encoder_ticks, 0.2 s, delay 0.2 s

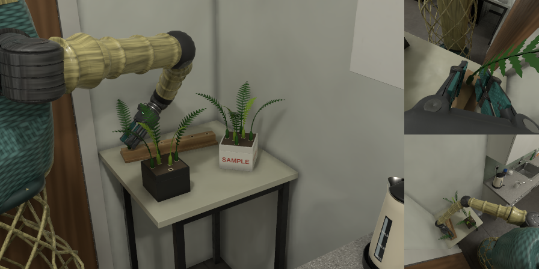R joints 83 -4 48 58 -25 -84 48, 631 166 70, -79 9 -60, 14 99 -3, 28. Torso joints 835. Base. Camera -433 -1130 893, 68 59 -44, 64 -76 -3
2997,2005,2590,2710,1768,1093,2589,28,835,0,0,2048

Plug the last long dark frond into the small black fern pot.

3001,2008,2589,2727,1770,1105,2593,22,835,0,0,2048
